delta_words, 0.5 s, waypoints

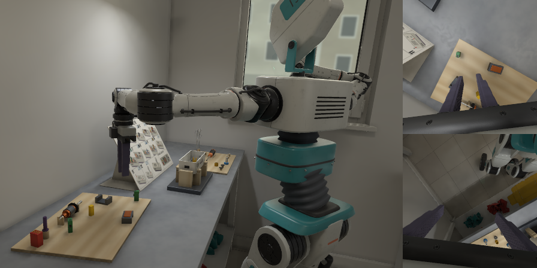R 457 178 1398, 0 100 0, -82 0 -58, 128. L -254 338 950, 1 100 1, 52 0 -85, 32. Base. Camera 486, 1 20 98, 100 -6 0

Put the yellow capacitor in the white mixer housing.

R right 0 L left 77 down 66 near 71 ccw 23 tipleft 1 B500500500
